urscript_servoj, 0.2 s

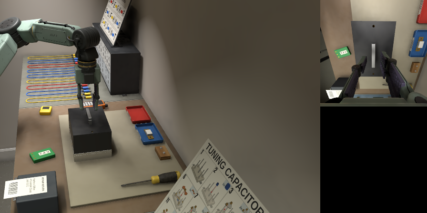R joints -70 111 71 118 -118 -95 37, 609 35 184, 1 0 -100, 100 0 1, 36. Torso joints 618. Base. Camera 473 -1078 750, 31 84 -45, 95 -31 7
servoj([-1.2283, 1.9435, 1.2349, 2.0644, -2.0536, -1.6657, 0.6444])
rq_move(178)
set_torso([0.618])
set_base([0.000, 0.000, 0.0000])

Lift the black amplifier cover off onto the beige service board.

servoj([-1.2232, 1.9411, 1.2398, 2.0600, -2.0561, -1.6691, 0.6447])
